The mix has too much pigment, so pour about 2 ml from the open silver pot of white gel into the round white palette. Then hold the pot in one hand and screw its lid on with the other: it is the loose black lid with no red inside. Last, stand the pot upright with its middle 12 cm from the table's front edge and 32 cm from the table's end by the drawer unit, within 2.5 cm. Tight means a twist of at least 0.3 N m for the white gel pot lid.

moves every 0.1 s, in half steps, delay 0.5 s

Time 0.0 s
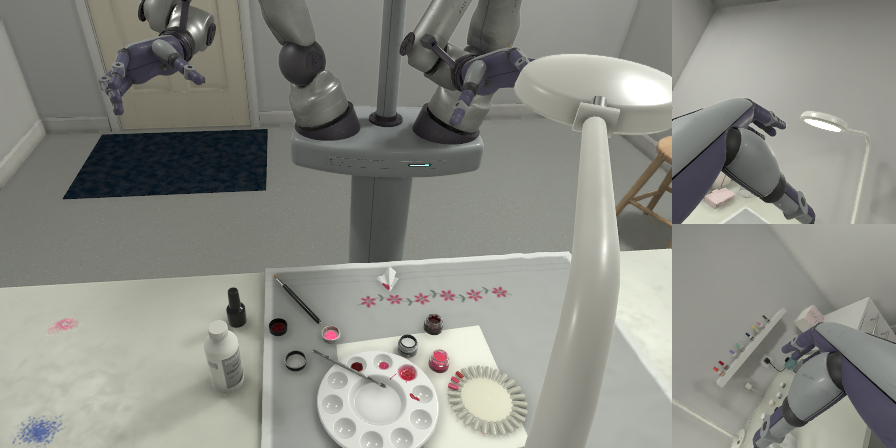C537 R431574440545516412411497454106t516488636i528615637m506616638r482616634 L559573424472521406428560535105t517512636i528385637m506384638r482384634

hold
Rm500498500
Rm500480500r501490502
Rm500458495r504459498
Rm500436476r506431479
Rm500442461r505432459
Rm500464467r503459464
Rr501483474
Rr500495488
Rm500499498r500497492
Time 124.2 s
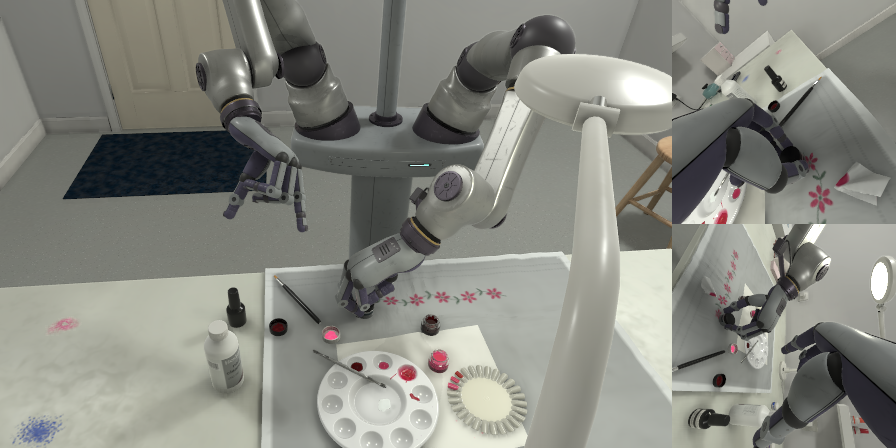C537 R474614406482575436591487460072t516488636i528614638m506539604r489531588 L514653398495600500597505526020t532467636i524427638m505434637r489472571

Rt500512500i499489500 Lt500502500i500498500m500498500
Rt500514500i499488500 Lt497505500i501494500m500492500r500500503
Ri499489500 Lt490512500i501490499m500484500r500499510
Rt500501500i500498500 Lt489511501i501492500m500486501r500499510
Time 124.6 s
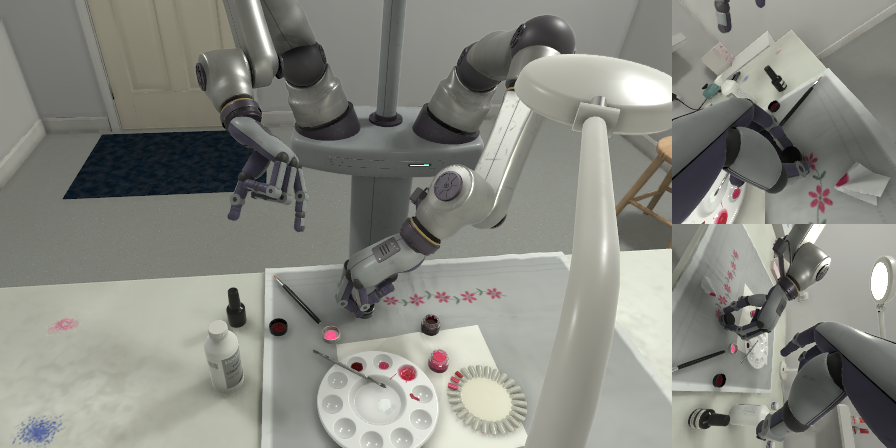C537 R474614406482575436591487460055t517499637i527606638m505536599r489531588 L514653398495600500597505526023t532469637i524426638m505433637r489472571

Rt500508499i499490499m500499497r500499497 Lt490507500r500498510
Rt500501500i500496500m500500501r500500501 Lt494502500r500498508
Rt500499500i500498500m500500501r500500501 Lt496500500r500498506
Rt500499500i500501500 Lr500499504
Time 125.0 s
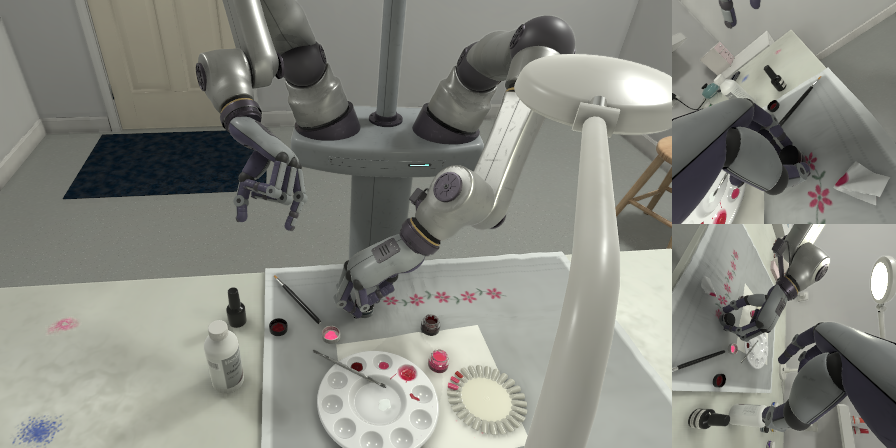C537 R474614406482575436591487460033t517514637i526591638m506536598r489531588 L514653398495600500597505526029t532471637i525423638m505429637r489472571

hold
Rt500501500 Lt499500500
L500496500r500500501
L500492500
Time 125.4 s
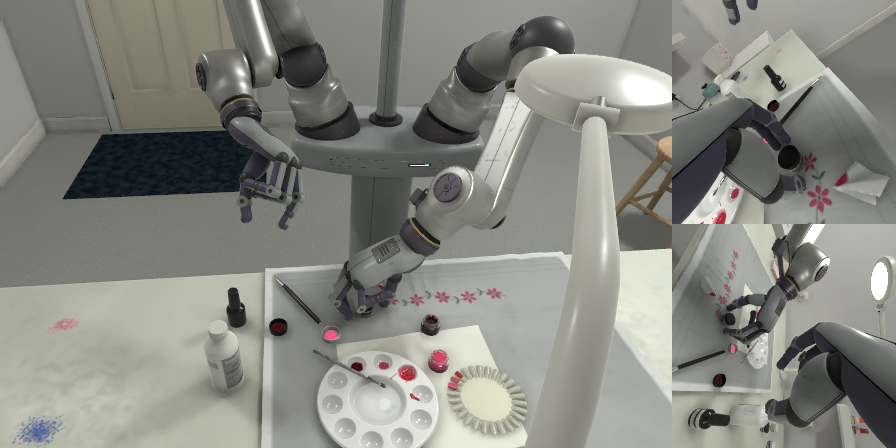C537 R474614406482575436591487460020t516522637i525581638m506536597r489530587 L514653398495600500597505526050t519481637i526415638m506415638r489470584

L502482500
L506470500
L522454505502498500500
L538446511502494500500
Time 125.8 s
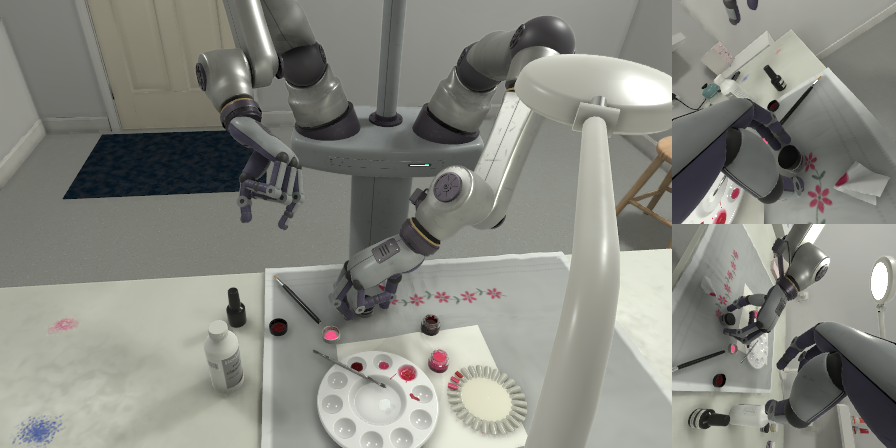C537 R474614406482575436591487460022t517520637i525582638m506536599r489530588 L514653398495600500597505526050t517481637i526415638m506415638r489470588

L560442516502492500500
R502500500 L577442518504490499500
R508504498 L590442520502488500500
R514508498500498500500 L593444524502486500500
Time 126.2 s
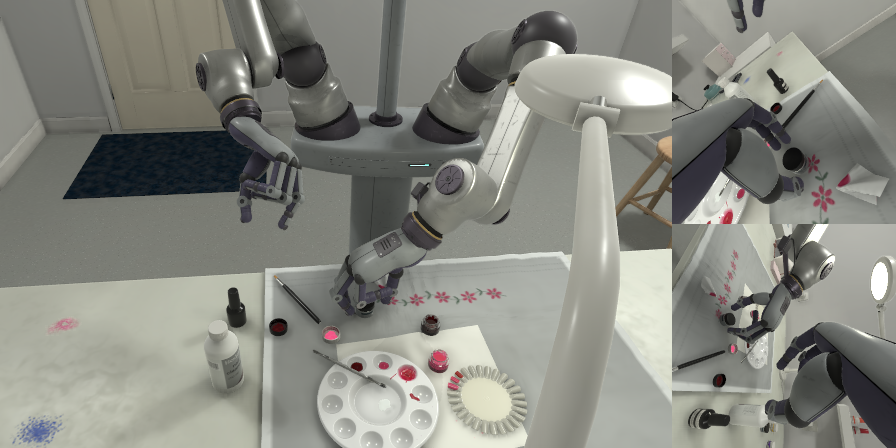C537 R474614406482575436591487460022t517520637i525581638m505536599r489530588 L514649398495600500597505526050t517481637i526415638m505415638r489470588

R528516495500496500500 L593444524502486500500
R541526492501496498500 L592446522500486500500
R557534490503494497500 L595446523498484500500
R567538489504492499500 L593446524498484499500
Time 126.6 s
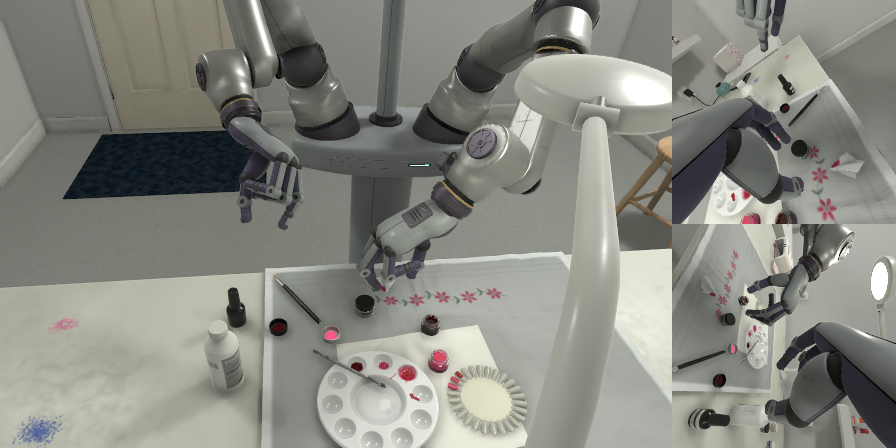C537 R474614406482575436591487460022t517520637i525581638m506536599r489530588 L526637401495600501595504531050t517481637i526415638m506415638r489470588

R575542487502492500500 L590446522496482499500
R575546487500492500500 L584448522496482499500
R573544487500492500500 L568458518496486499500
R573544486500494500500 L551468514498490499500
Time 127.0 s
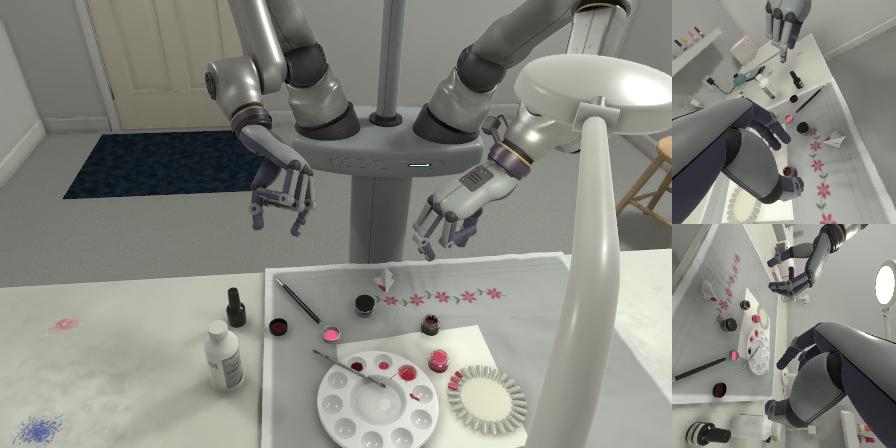C537 R480617405484575436591486462022t517520637i525581638m505536599r489530588 L547625406495600501591504542050t517481637i526415638m505415638r489470588

R565546488500494500500 L529482509500494498500
R553544491 L513490503
R538538494500496502500
R526530495 L502498500
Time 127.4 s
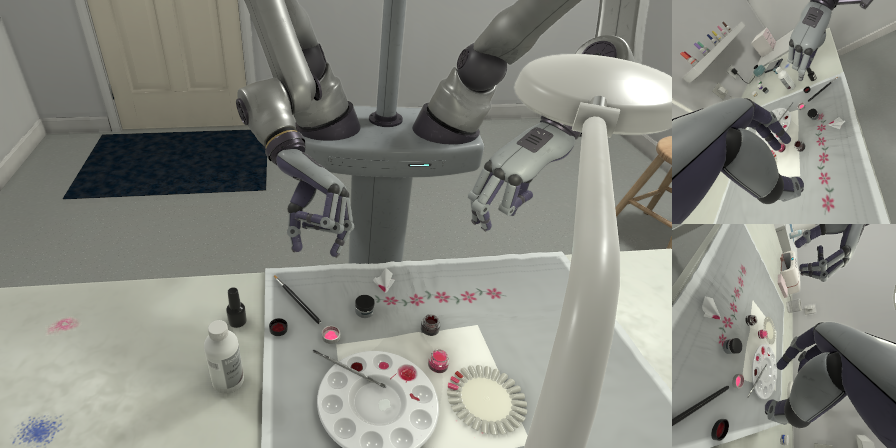C537 R496627402489576436593486467022t517520637i525581638m505536599r489530588 L567613410495600496584506553050t517481637i526415638m506415638r489470588

R514524498
R506514499 L500498500
R500506500
hold
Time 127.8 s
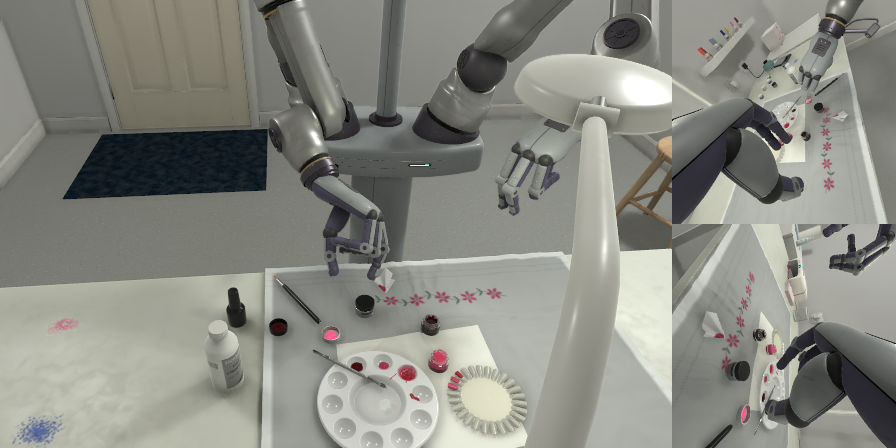C537 R510636399491576436595486471022t517520637i525581638m505536599r489530588 L574608412496600495582506557050t517481637i526415638m506415638r489470588

hold
hold
R500506500
R502516500
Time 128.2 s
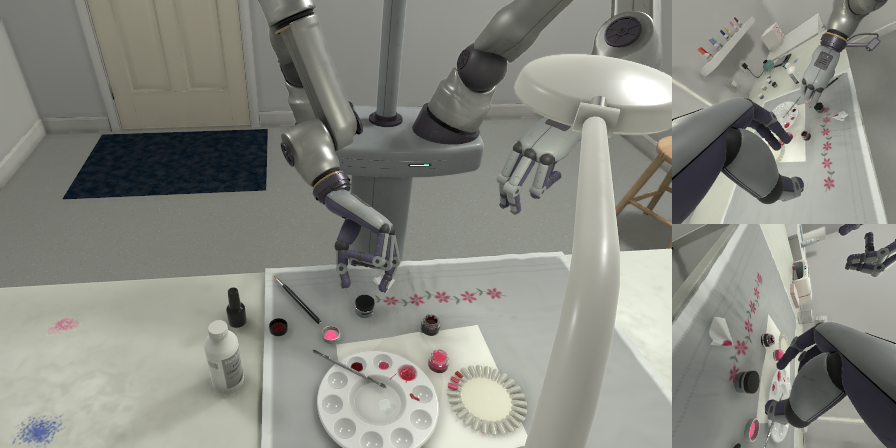C537 R514642399491576436595487472022t517520637i525581638m506536599r489530588 L574608412496600495582506557050t517481637i526415638m506415638r489470588

R504526501
R504532501
R502532500
R500530500
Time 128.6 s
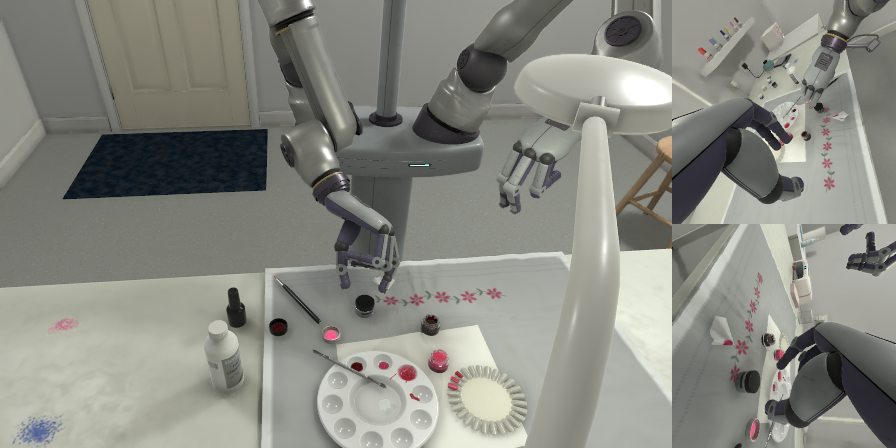C537 R513642399491576436595487472022t517520637i525581638m505536599r489530588 L574607412496600495582506557050t517481637i526415638m505415638r489470588

R500520500
R500514502
hold
hold
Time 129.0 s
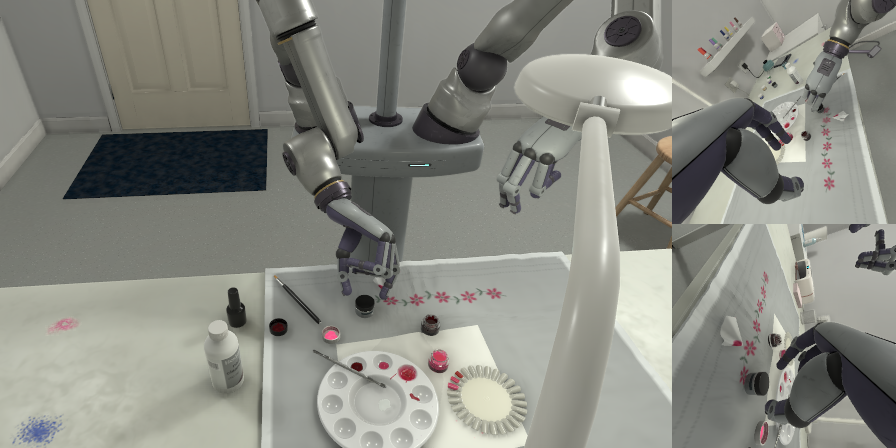C537 R514647399491576436595487472022t517520637i525581638m505536599r489530588 L574607412496600495582506557050t517481637i526415638m505415638r489470588

hold
hold
hold
hold
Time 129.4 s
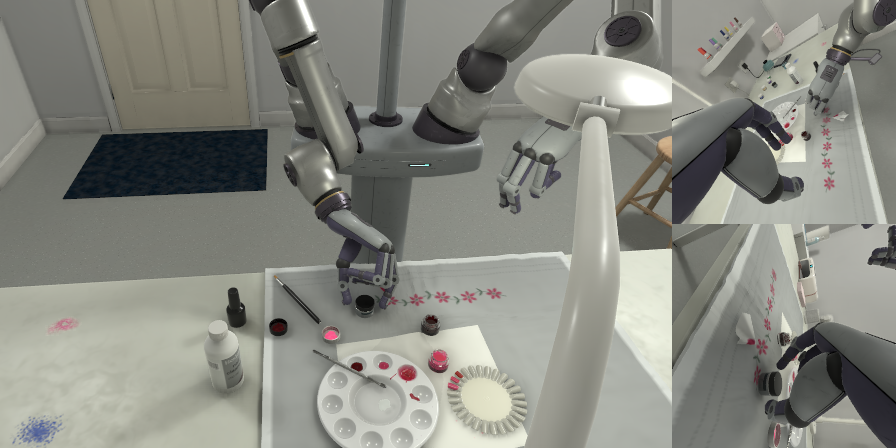C537 R514652399491576436595487472022t517520637i525581638m505536599r489530588 L574607412496600495582506557050t517481637i526415638m506415638r489470588

Rt500505500i500496500
hold
Ri500496500
Rt500504500i500496500
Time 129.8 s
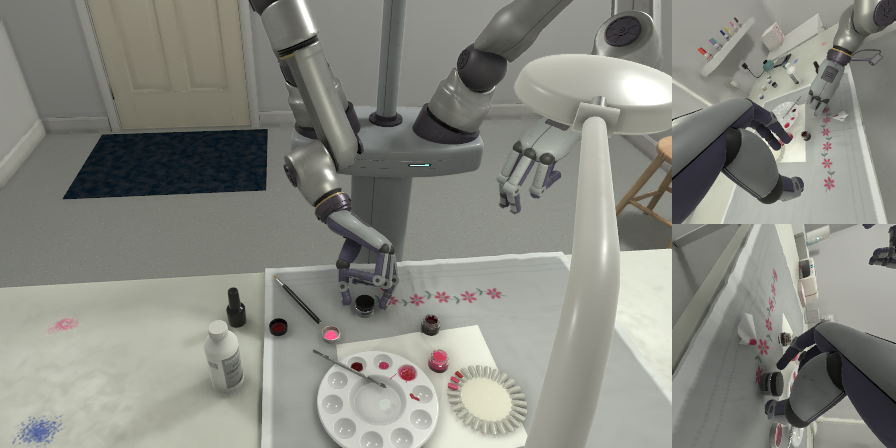C537 R514652399491576436595487472022t517520637i525581638m505536599r489530588 L574607412496600495582506557050t517481637i526415638m506415638r489470588

Rt500504500i500496500
Rt500504500i500496500
Rt500504500i500496500
Rt500501500i500498500
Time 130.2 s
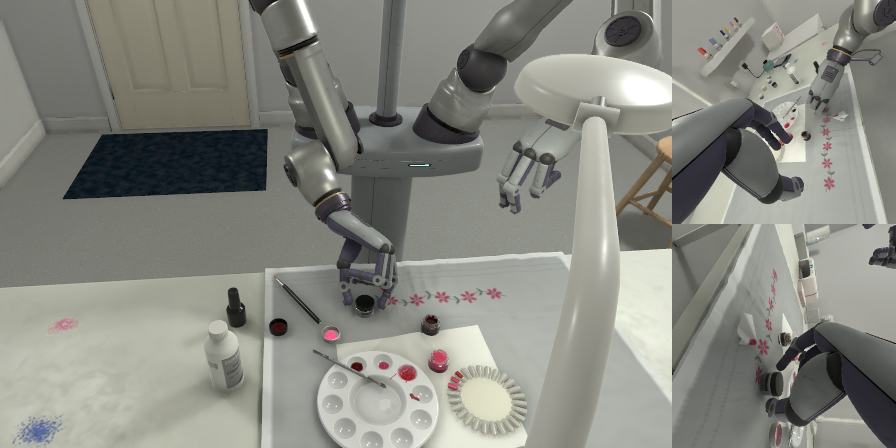C537 R514652399491576436595487472018t517523637i525579638m506536599r489530588 L574607412496600495582506557050t517481637i526415638m505415638r489470588

Rt500506498i499494498m500499497r500500498
Rt501511497i499489497m500498495r500498495
Rt501513497i499488496m500498495
Rt502513497i499488496m500498495r500499495
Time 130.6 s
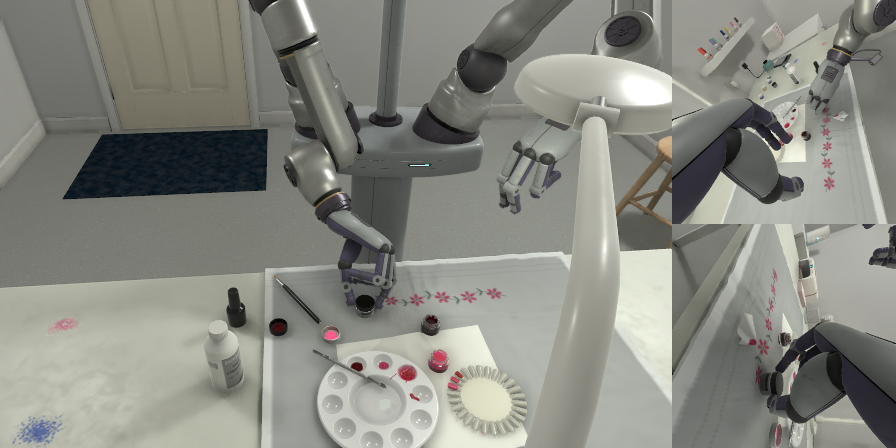C537 R514652399491576436595487472012t517527637i525574638m505536599r489530588 L574607412496600495582506557050t517481637i526415638m506415638r489470588

Rm500498495r500499495
Rm500498495r500499495
R500498500i499489497m500498495r500499495
R500494500m500499495r500499495
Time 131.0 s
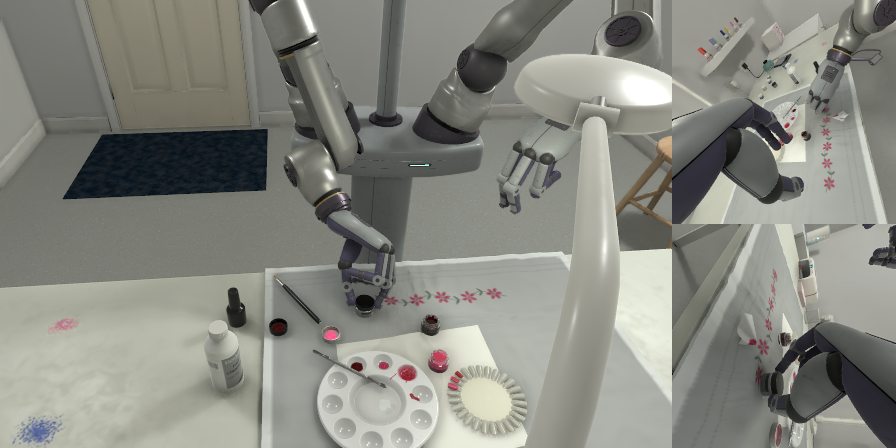C537 R514652399491576436595487472009t516529636i524573638m505535596r489530586 L574607412496600495582506557050t517481637i526415638m506415638r489470588

R500484498m500499495r500499495
R498470499i499488497m500499495r500500495
R487456499500502498500
R475442498500504498500m500500496r500501497
